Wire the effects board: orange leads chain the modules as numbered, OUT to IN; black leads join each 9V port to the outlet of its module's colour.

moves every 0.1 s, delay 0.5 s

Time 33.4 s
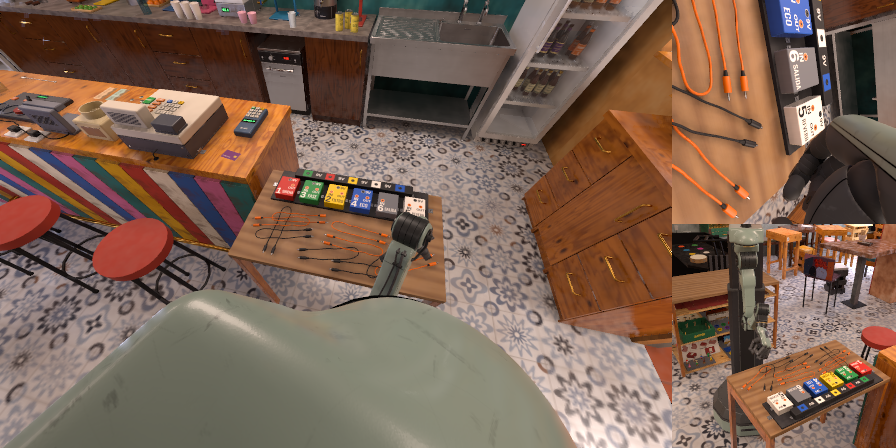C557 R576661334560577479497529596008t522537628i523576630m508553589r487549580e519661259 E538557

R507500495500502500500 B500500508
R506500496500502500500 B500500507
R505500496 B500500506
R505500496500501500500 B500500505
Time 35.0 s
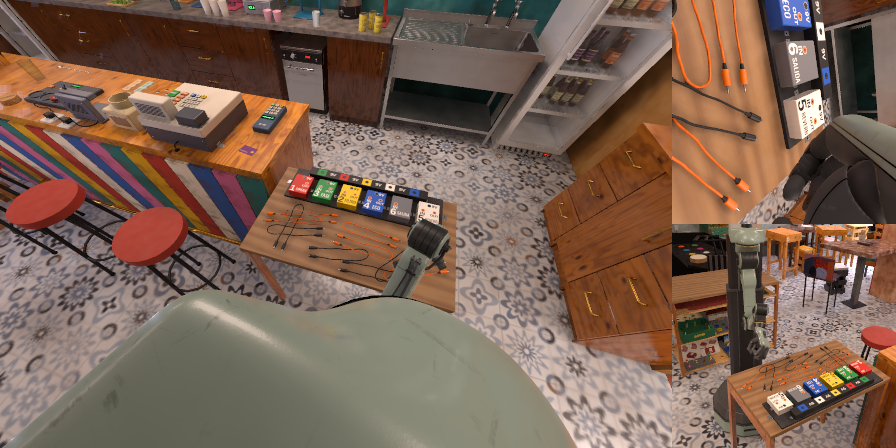C557 R585661327558577474506528596008t522537628i523576630m508553589r487549580e520661257 E538557

R493501502500499502500
R484503505501499505500
R472505508501498509500
R462507511501497513500
R456508513501496515500
R454508514502496516500
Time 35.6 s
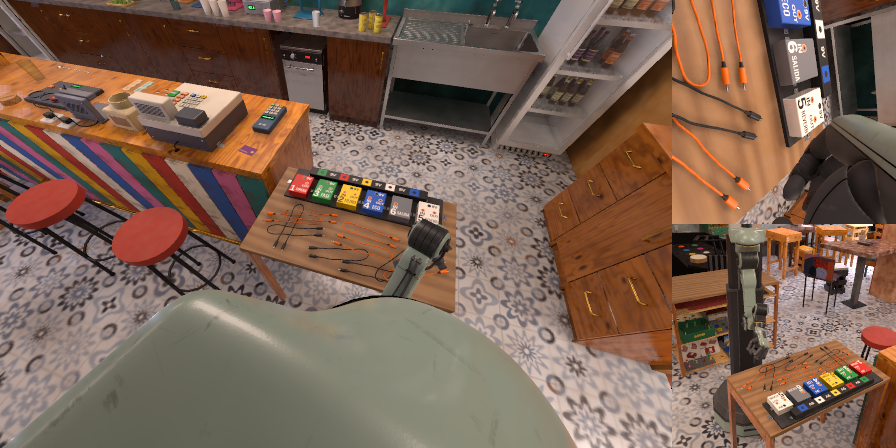C557 R586661327558577473506528596008t522537628i523576630m508553589r487549580e520661257 E538557

R453509514502497516500
R453509514502497516500
R453509514501497516500
R453510514501497517500
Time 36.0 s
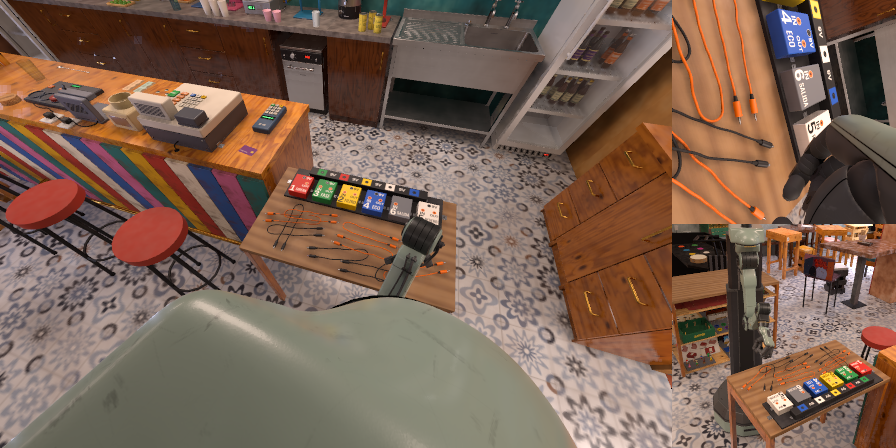C557 R574664330549584476500528596008t522537628i523576630m508553589r487549580e519661258 E538557

R455510514502497517500
R459509513502498515500
R468507510501499511500
R479504506501499508500
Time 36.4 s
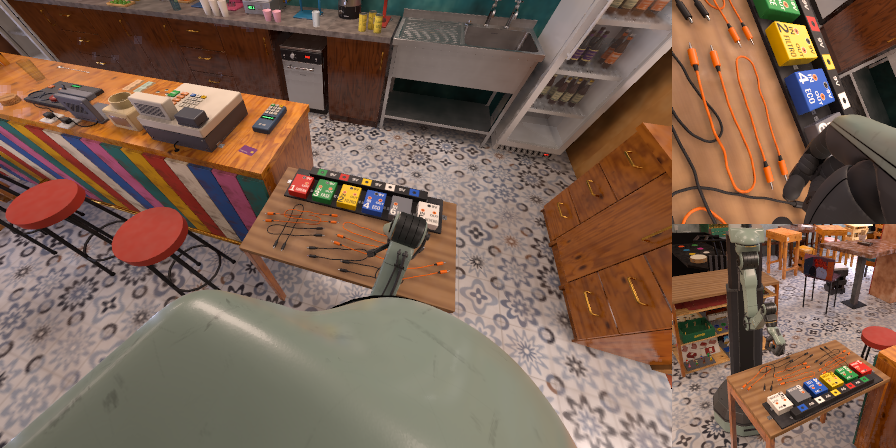C557 R552668336530593480488524596008t522537628i523576630m508553589r487549580e518661259 E538557

R490502503
hold
hold
hold
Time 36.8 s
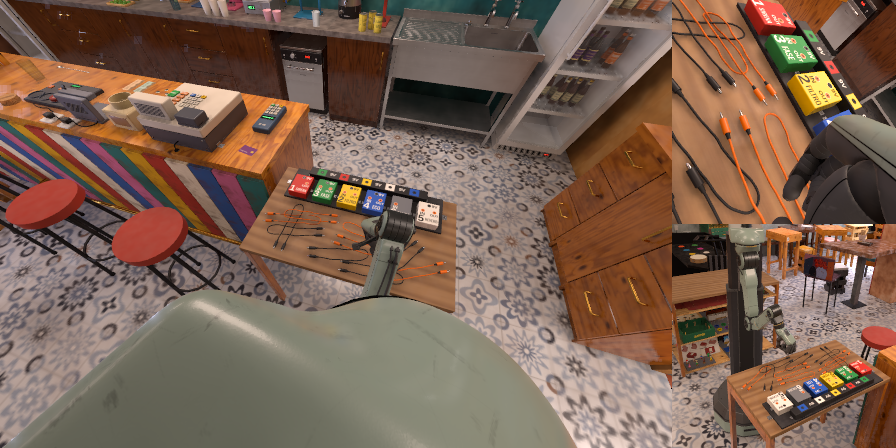C557 R532672342509598482479519596008t522537628i523576630m508553589r487549580e516661259 E538557

R495499505498503504500
R489498512496506507500
R481496521494509512500
R473495528492513518500
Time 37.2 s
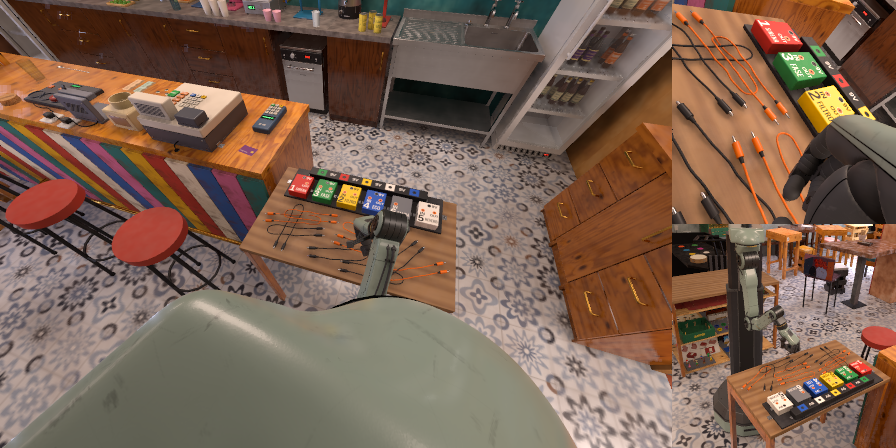C557 R526673344502598483477517596008t522537628i523576630m508553589r487549580e516661258 E538557

R469494533492515521500
R467494534493515523500
R467494532495514523500
R469495529497513522500
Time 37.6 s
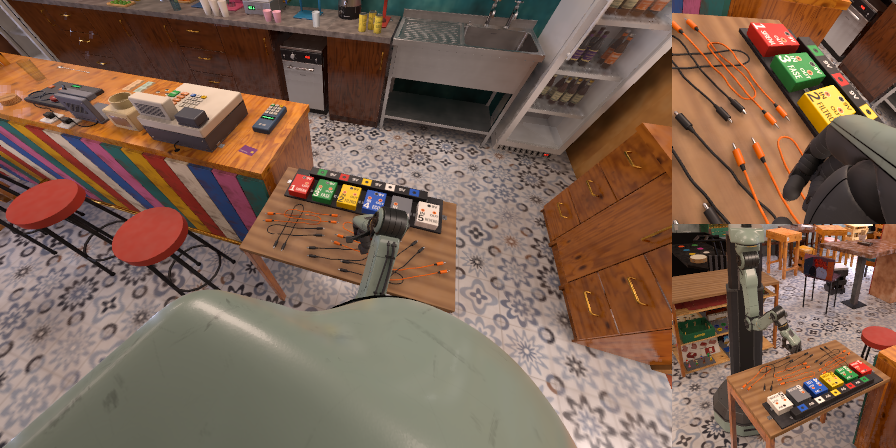C556 R523673346496598480481519596008t522537628i523576630m508553589r487549580e517661262 E538557

R477496522499510517500
R485498514500507511500
R493499507500504506500
hold
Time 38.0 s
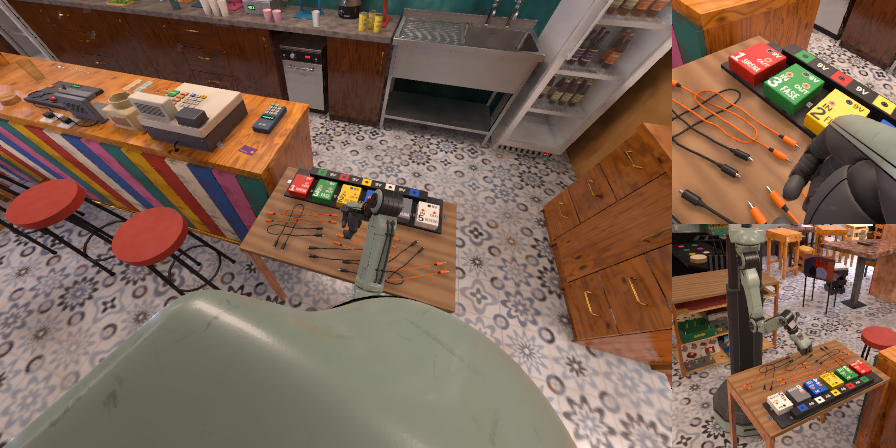C557 R508670359462588472494527596008t522537628i523576630m508553589r487549580e519657274 E538557

hold
hold
R507500495501503498500
R516499490502506496500
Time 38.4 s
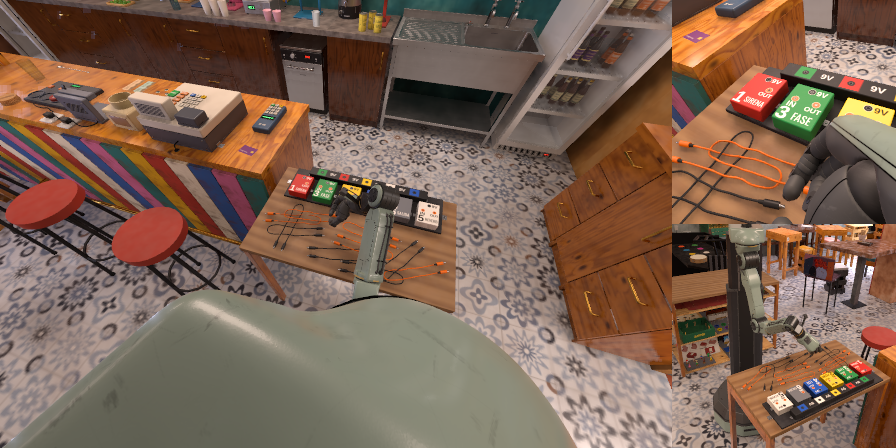C557 R496668369438575476500531595008t522537628i523576630m508553589r487549580e519656277 E538557

R528499482504510493500
R538499476504513489500
R543499472504515487500
R545499471504516487500
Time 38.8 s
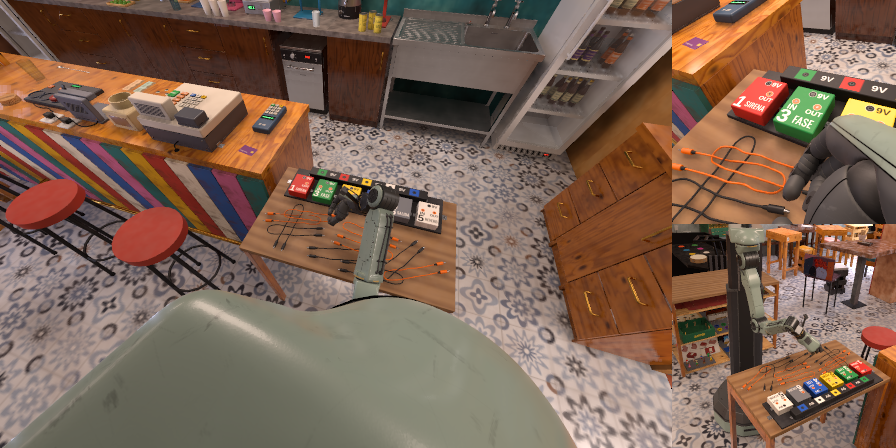C557 R496668370436573477501531595008t522537628i523576630m508553589r487549580e519656277 E538557

R546499471504516486500
R547499471503516485500
R546500472502515485500
R546500472502514485500
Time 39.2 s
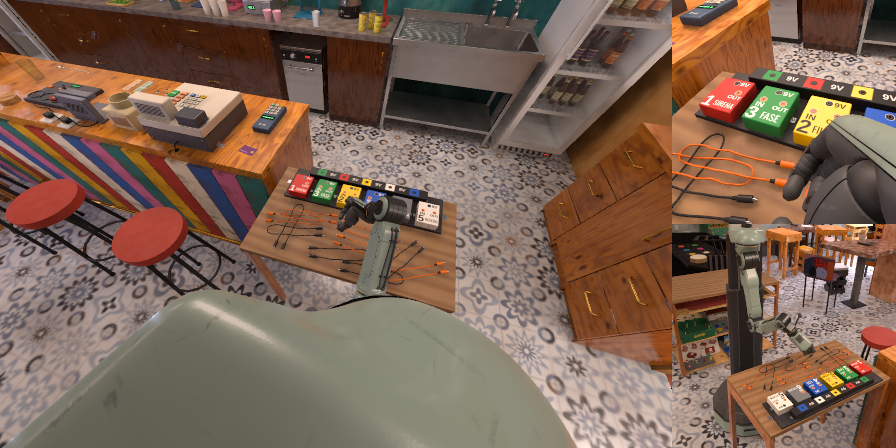C557 R508668363442581490518525595008t522537628i523576630m508553589r487549580e518659267 E538557

R545500473501514486500
R541501476501513487500
R531501482500509489500
R519500489500506492500
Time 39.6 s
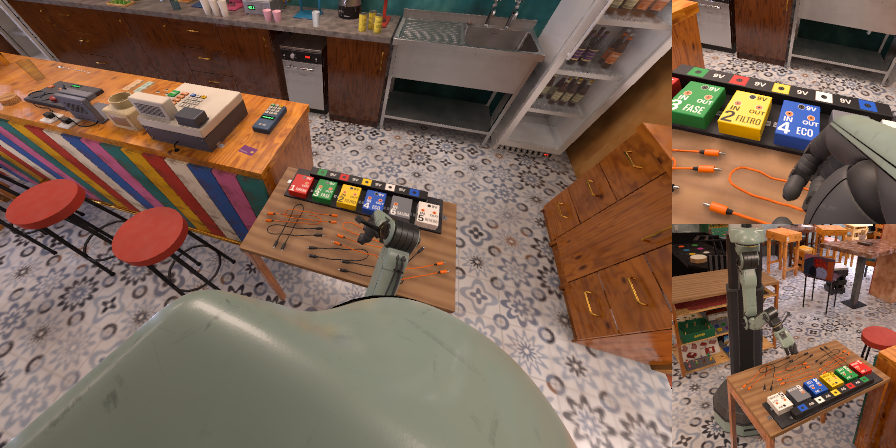C557 R529668351460591508545512588008t522537628i523576630m508553589r487549580e515662252 E538557

R509500495
R503501499
hold
R500500500
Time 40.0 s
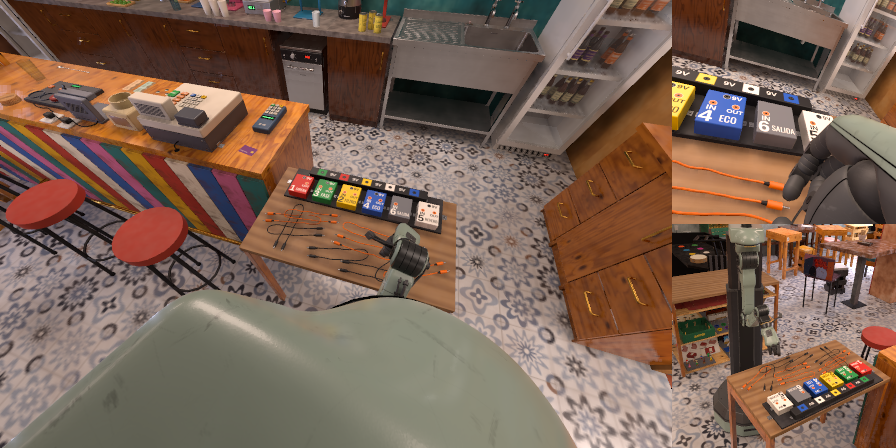C556 R550668340481597517564499577008t522537628i523576630m508553589r487549580e511662242 E538557

R498500501i500498500
R493503505500504500500t500501499i500498499
R486505510500508501500t501508497i502492497m500500498r500500498
R478508514501511502500t500501500i500499500m500500501r500499500
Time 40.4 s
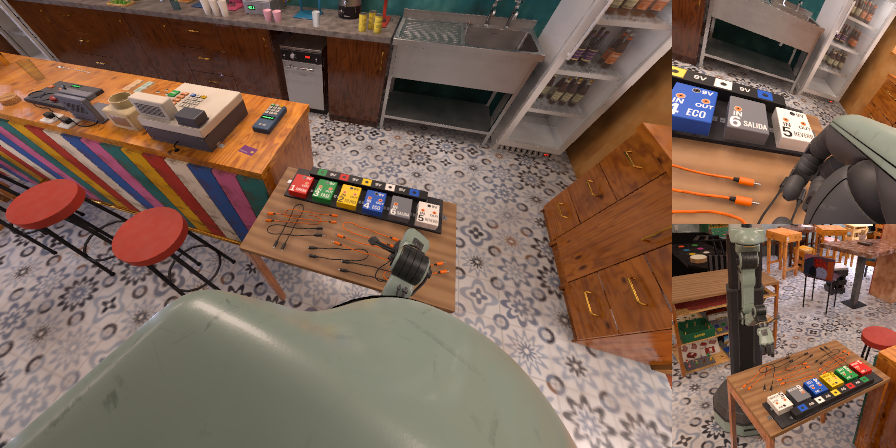C557 R555668337489598518568494573008t522537628i523576630m508553589r487549580e509662239 E538557

R473510518502513502500t501505498i501495498m500500499r500500499
R471510519502514502500t499497502i499503502m500500501r500500501
R469511521501516502500
R468512522501516503500m500500501
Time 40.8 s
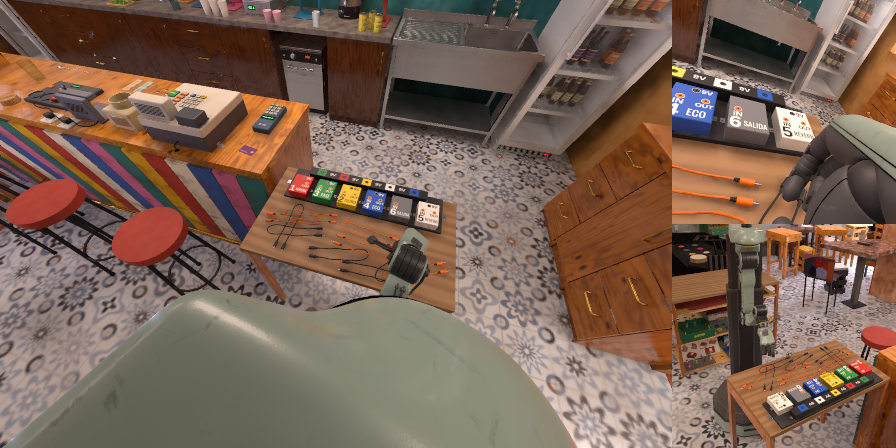C556 R554668338489598519570494572007t522537628i524575630m508553589r487549580e509662239 E538557

R467512522502516503500
R464513524503518503500
R460514527503520503500
R457515529503521503500
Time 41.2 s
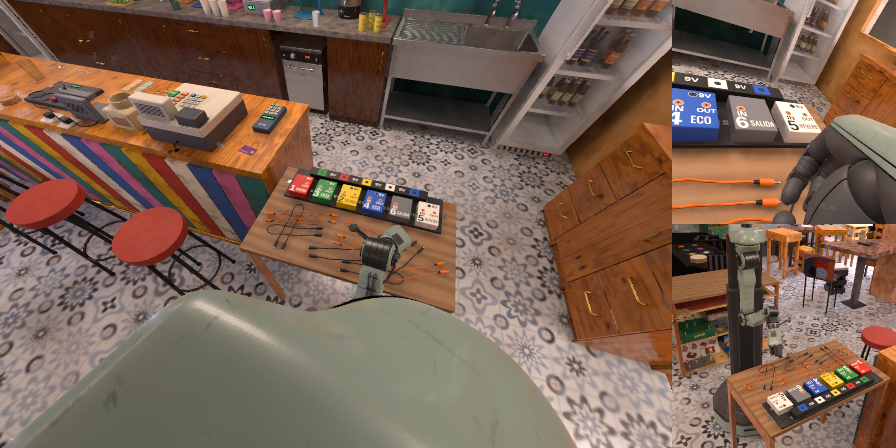C556 R543672345491597523582495557001t523542627i525571629m508552589r487548579e510662239 E538557

R456516529503522503500
R464513524503518502500
R476508516502512501500
R489504507501506501500
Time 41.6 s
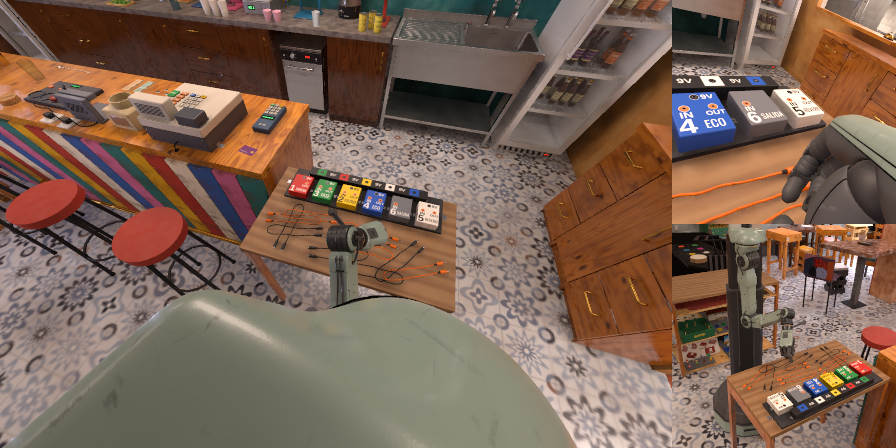C557 R528678356494596527594497533005t522539629i524574631m508552589r487548580e511662248 E538557

R497500502
hold
hold
R501504503499498501500
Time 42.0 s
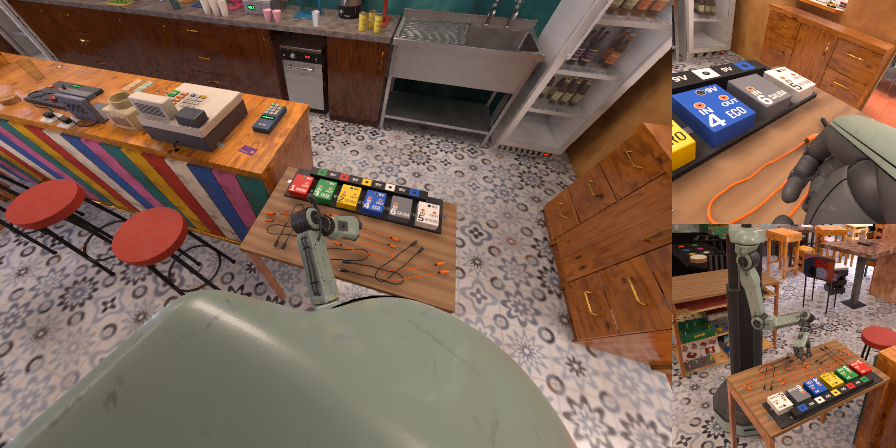C557 R510684367501594533600498502005t522539629i524574631m508552589r487548580e504660266 E538557

R502508508497497501500
R504513514494494501500
R506517519492492500500
R506519521492492500500
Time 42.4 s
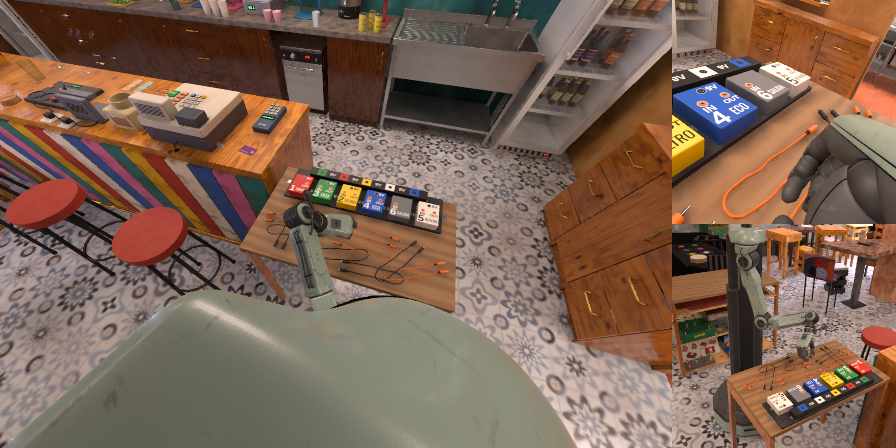C556 R507685370502594534600499497005t522539629i524574631m508552589r487548580e502659270 E538557

R505519520492492500500
R503517514495494500500
R502514508497496500500
R501512503
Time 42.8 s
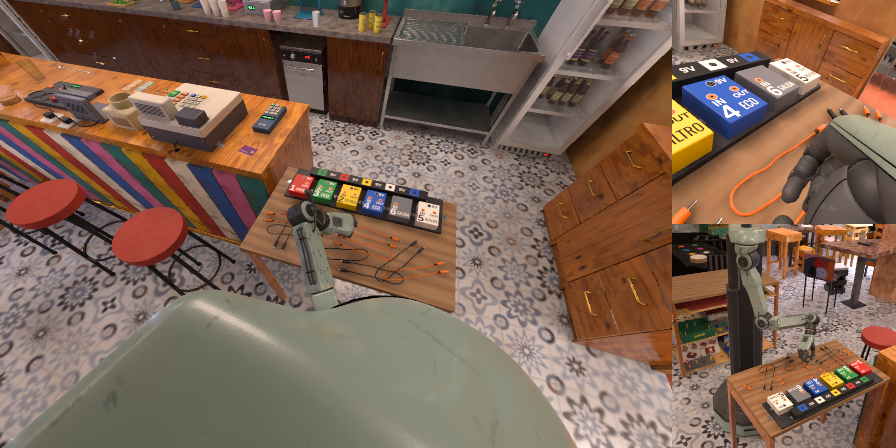C556 R508689373499596529600500502005t522539629i524574631m508552589r487548580e502658272 E538557

R500510501
R500508499
R500504499
R500502500
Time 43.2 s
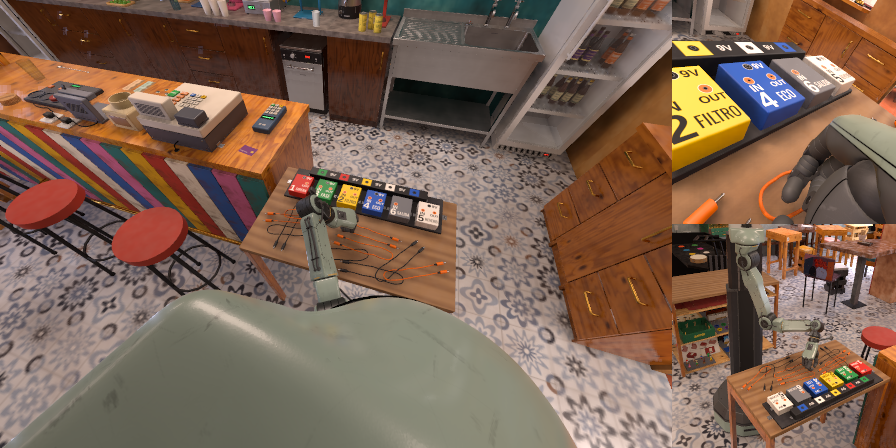C557 R510697381497598518599501513005t522539629i524574631m508552589r487548580e502655280 E538557

hold
hold
Rt500505500i500497500
Rt500506500i500495500
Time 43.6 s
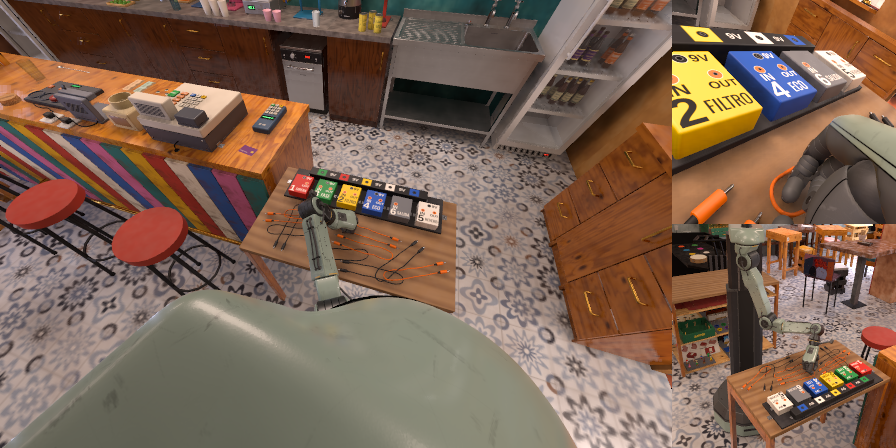C557 R510702381497599516599501515005t522539629i524574631m508552589r487548580e502655280 E538557

hold
Rt500503500i500495500
Rt500502500i500495500
Rt500502500
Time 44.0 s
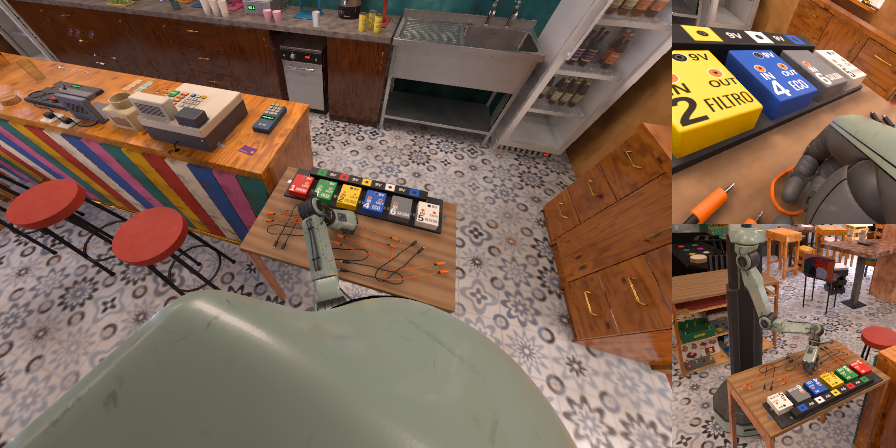C556 R510702382497599517599501515005t522539628i524574631m508552589r487548580e502655280 E538557

Rt500503500i500495500
Rt500503500
Rt500504501i500496500
Rt500504500i501495499
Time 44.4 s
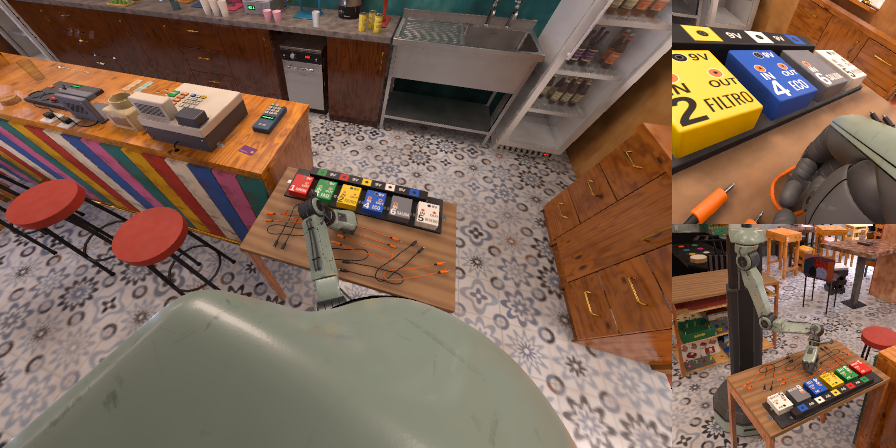C556 R510702382497599517599501515000t522545628i524568631m508552589r487548580e502655280 E538557

Rt500505500
Rt501502498i501497498
Rt501505497i501494496m500500497r500500497
Rt501508495i501491494m500500496r500500496
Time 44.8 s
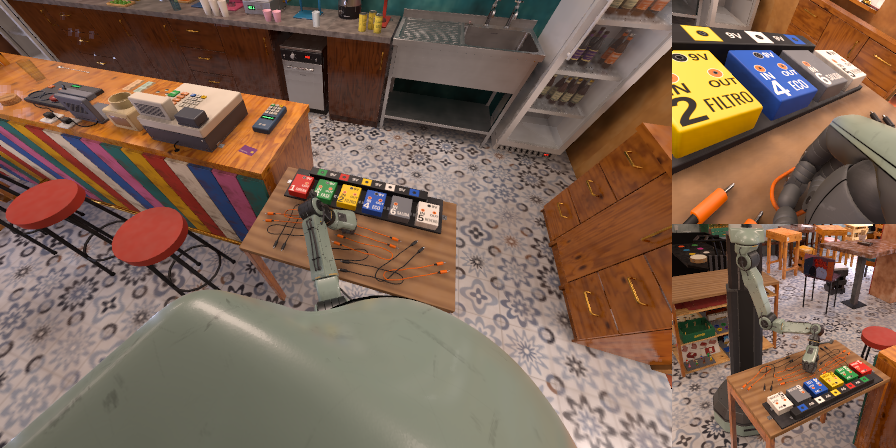C556 R510702382497599517599501515000t522547629i525564631m508552589r487548580e502655280 E538557

hold
Rm500500496r500500497
Rm500500496r500500497
Rm500500496r500500497
Rm500500496r500500497
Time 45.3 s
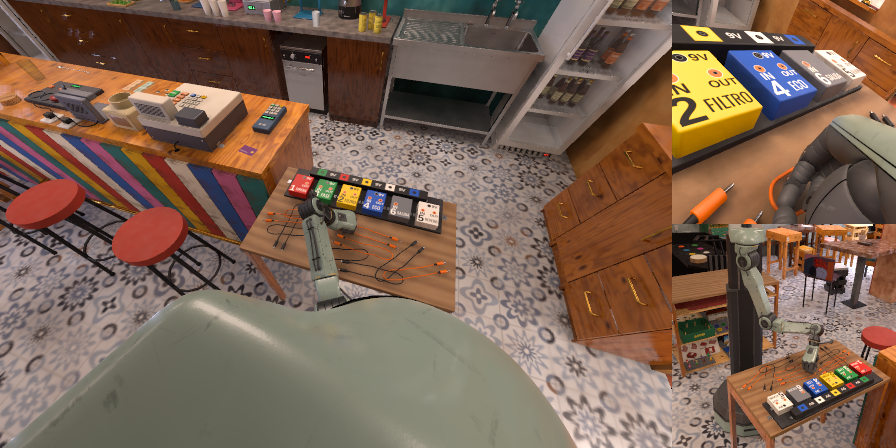C556 R510702382497599517599501515000t522547629i525563631m508553588r487549578e502655280 E538557

R501499500501500500500m500500496r500501497
R501494500502500500500r500501497
R502486500505500501500m500500497r500501497
R503477499508500501500t501506497i501494496m500501497
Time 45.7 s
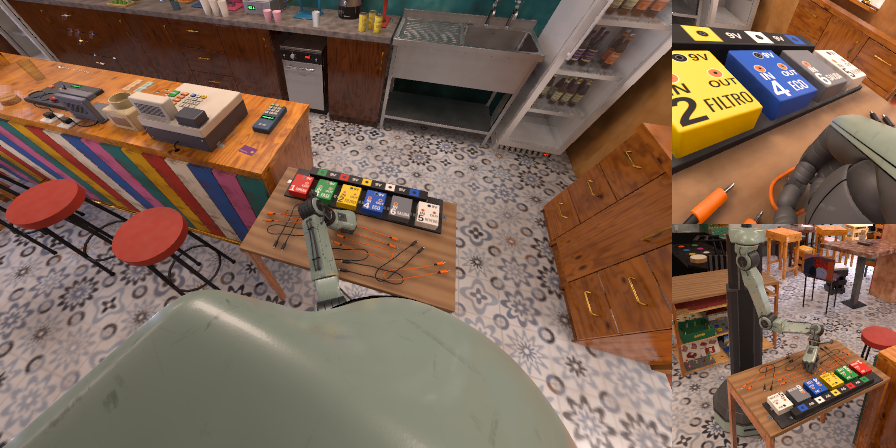C556 R510702382497599517599501515000t522547629i525563631m508553583r487549574e502655280 E538557

R504470498510500501500t501504498i501495498m500501498r499501498
R505465498511500501500m500501500r499501500
R506462498512501502500t501505498i501495497m500500501
R507461498513501502500t501506497i501494496r500501500
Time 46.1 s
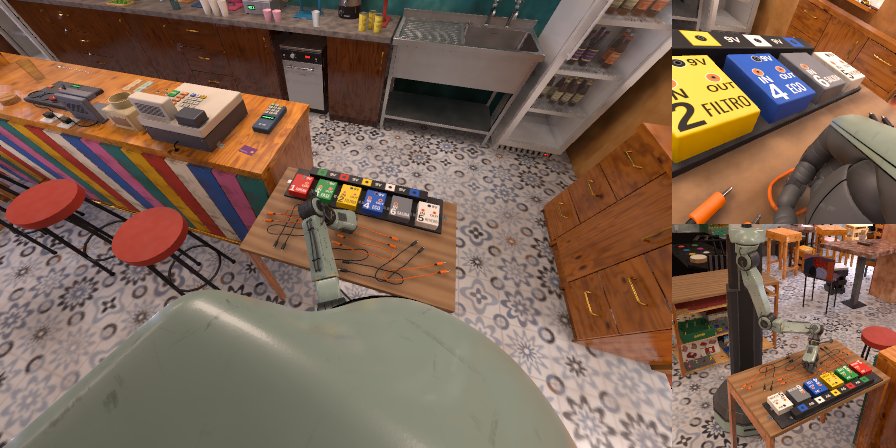C557 R510700381497598519599501515000t522547629i525563631m508553578r487550570e503655279 E538557

R507461497512501501500t501507497
R507462496512501501500t501507496i502493495m500500499
R506462497512501501500t501508496i502492495
R506462497511501501500r500500499
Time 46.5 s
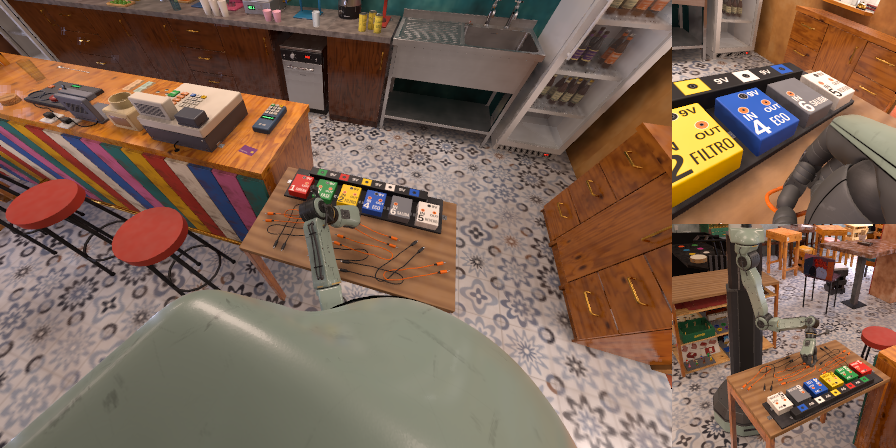C557 R512686382494594534599501515000t522547629i525563632m508554576r486551568e504658274 E538557

R507462497510501501500
R507462497510501501500
R506461497510502501500
R506462497510502501500t500506497i500494496
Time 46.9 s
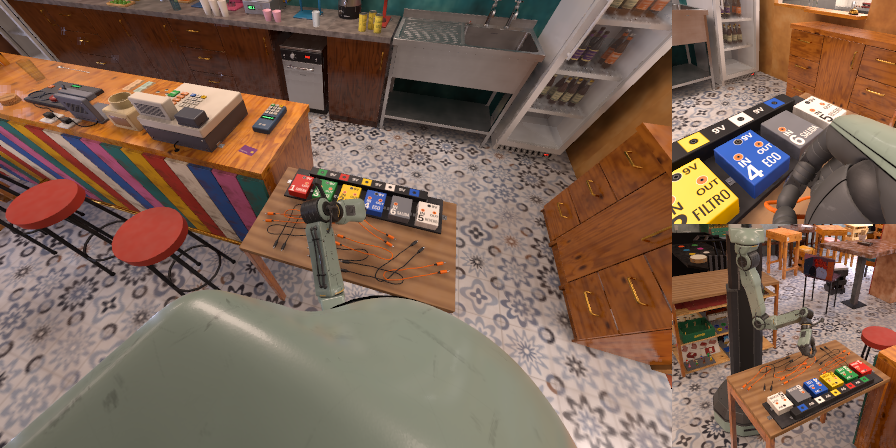C557 R515668381493585551599501513000t522547629i525563631m508554576r486551568e506659269 E538557

R505464497510501501500t500505497i500494497
R505469497509501501500i500495497
R504476498506501501500t501504498m500500501r500500501
R503484499504501500500t501505498m500500502r500500502
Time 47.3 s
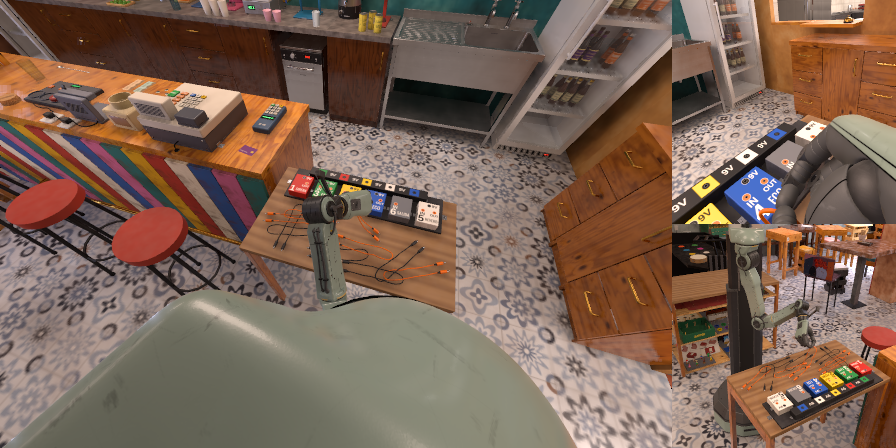C557 R518651380492576564599500512000t523547629i526563631m508554576r486551567e506659267 E538557

R502491500t501506497m500500501r500500501
R500496500501500500500i501494496
Ri501494497m500500499r500500499
R500500500t501504498i501495497
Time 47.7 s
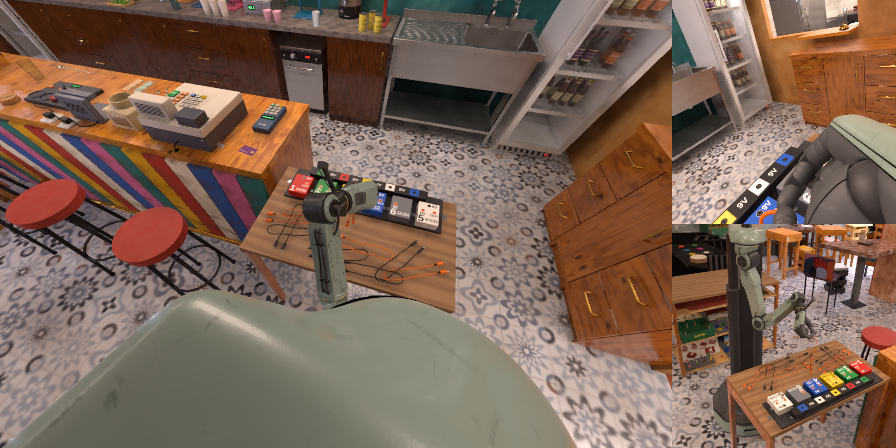C557 R520635379492567574600501510000t522547629i525563632m508554576r486551567e506659269 E538557

Rm500500501r500500501
hold
Rm500500502r500499502
hold
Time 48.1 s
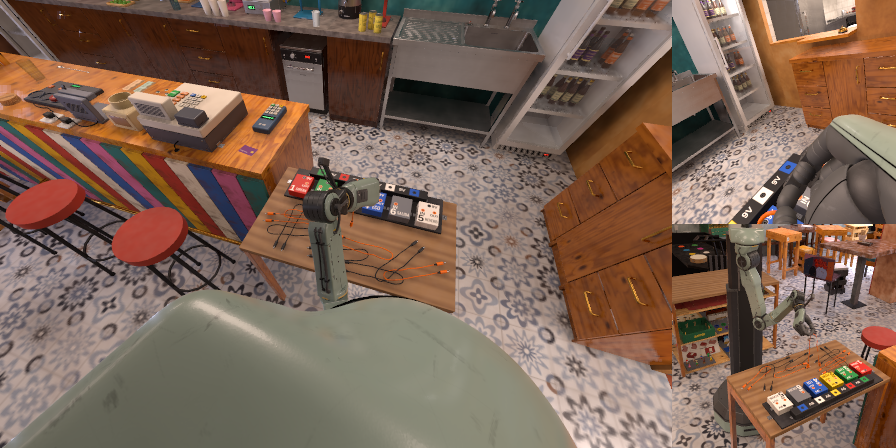C557 R521632379492565576600501509000t522547629i525563631m508554577r486551569e506659270 E538557

hold
hold
hold
hold
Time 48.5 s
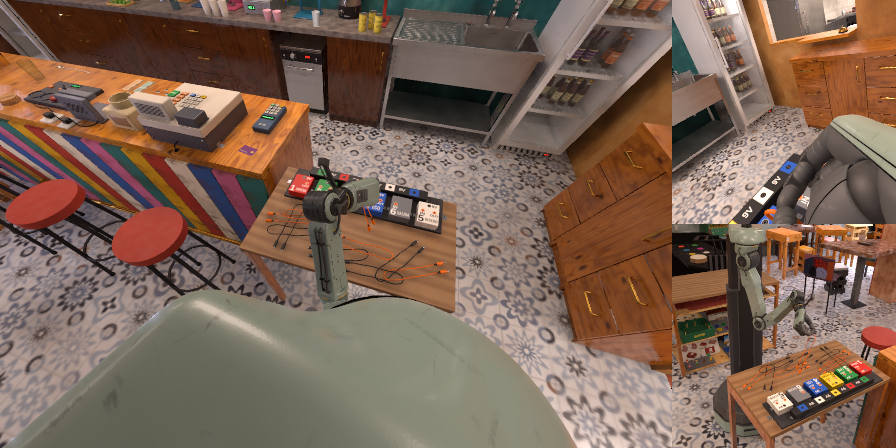C557 R521632379492564576600501509000t522547629i525563632m508553578r486551569e506659270 E538557

hold
hold
hold
hold
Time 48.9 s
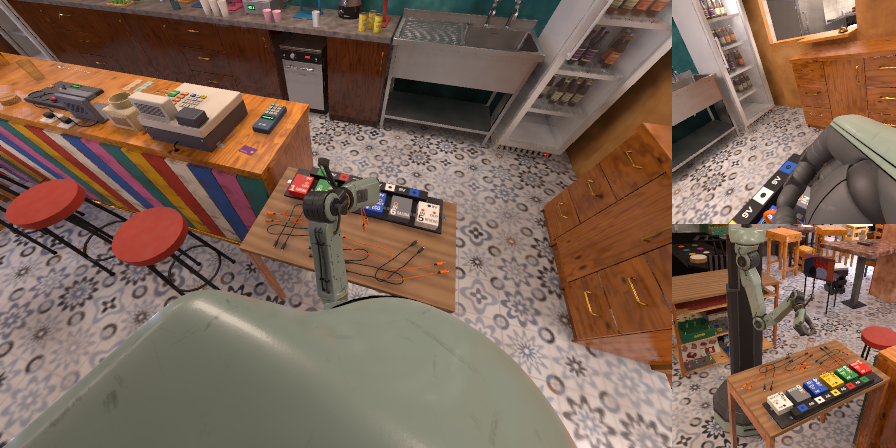C557 R521632379492564576600501509000t522547629i525563632m508553578r486550570e506659270 E538557

hold
hold
hold
hold
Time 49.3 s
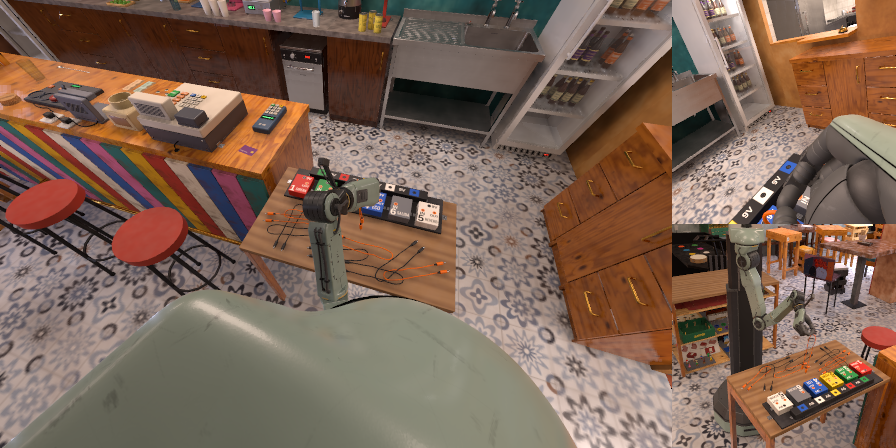C557 R521632379492564576600501509000t522547629i525563632m508553578r486550570e506659270 E538557

hold
hold
R495501500
R489503500
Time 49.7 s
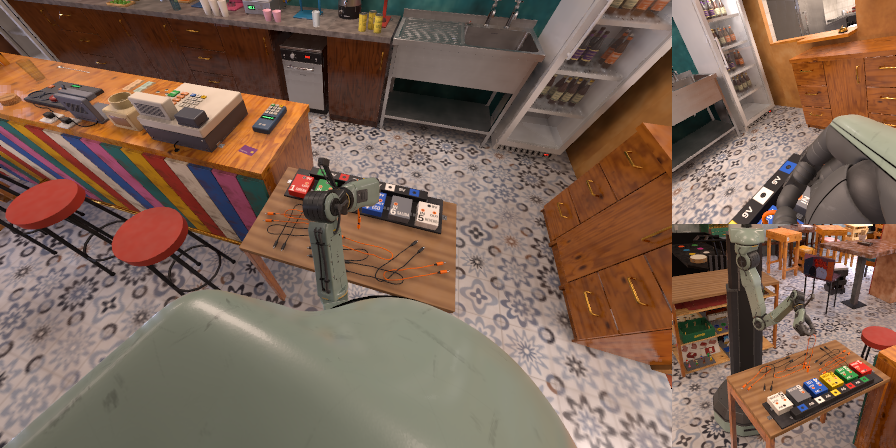C557 R521632379492564576600501509000t522547629i525563632m508553578r486550570e506659270 E538557

R484506500
R483510499
R490516497498501500500
R500520494495502500500
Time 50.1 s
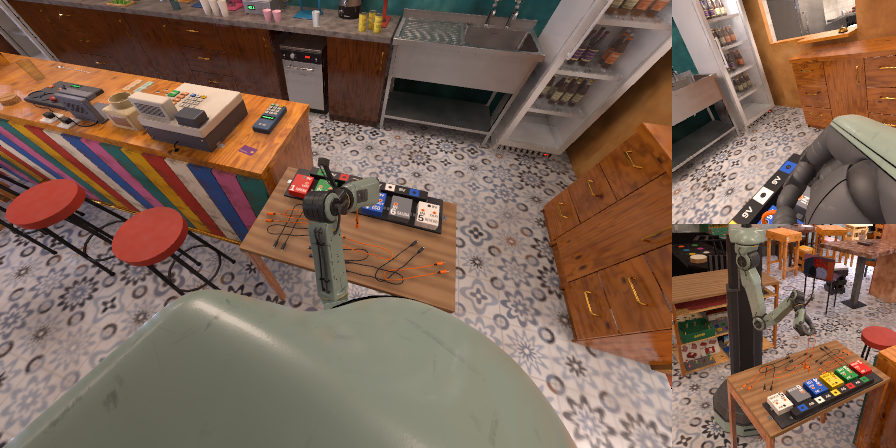C557 R521632379492564576600501509000t522547629i525563632m508553578r486550570e506659270 E538557

R515522492490502500500
R527521491486503499500
R533521491483503499500
R535523492482504500500t501505497
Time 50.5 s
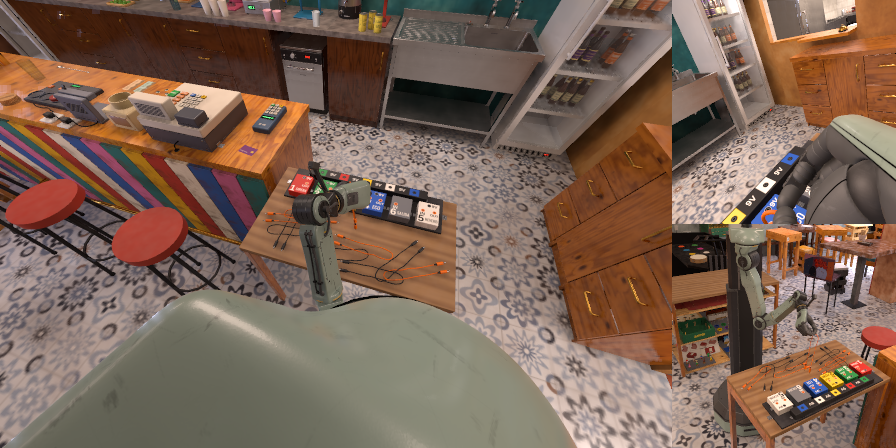C557 R514636379493565576600501509000t522547629i525563632m508553578r486550570e505659268 E538557

R534525494483505500500t501506497i501494496m500500499r500501499
R532526495484504499500t501507497i501493496m500500498r500501498
R530529495486504499500t501507496
R529531495489504500500t501508496i502492495
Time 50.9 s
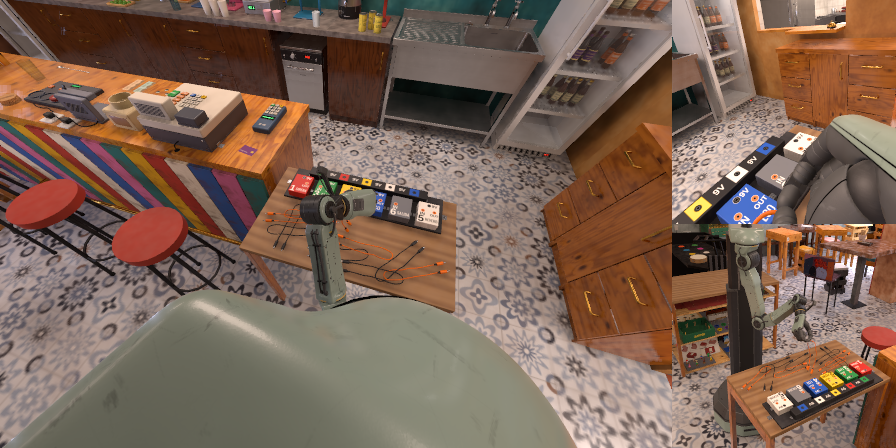C556 R522646375496576564600501505000t522547629i525563632m508553578r486550570e506659267 E538557

R527533496493503500500r500500499
R526535496496503500500m500501499
R526536496
R525536497500502500500
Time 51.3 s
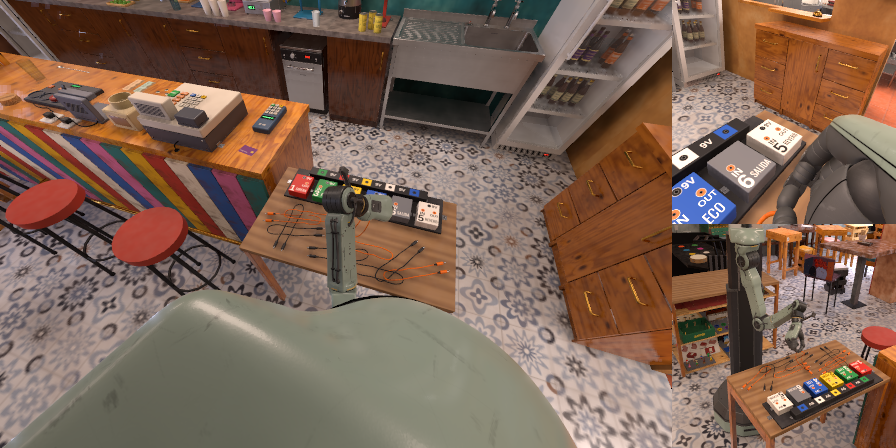C557 R537658371500590543600501499000t522547629i525563632m508554577r486551569e509658273 E538557

R525536497
R525536497500501499500
R526534497
R525532497
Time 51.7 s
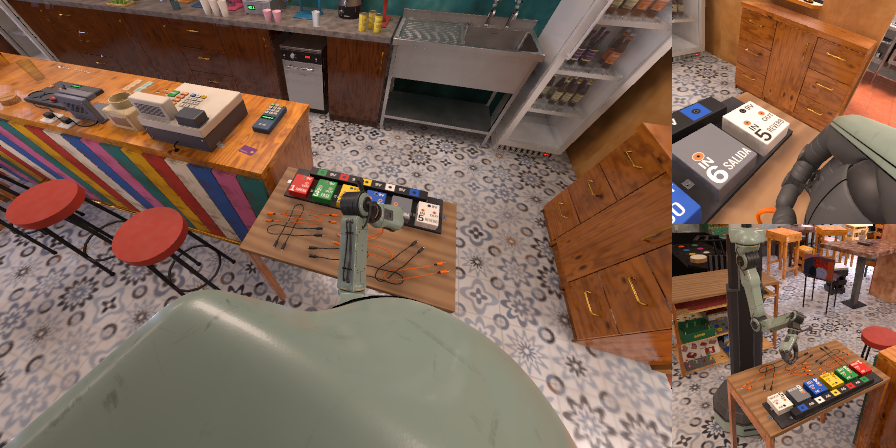C557 R549673369501594534600501494000t523547629i526563631m508554576r486551567e513659271 E538557

R521528497
R517522498
R512514499
R507508500
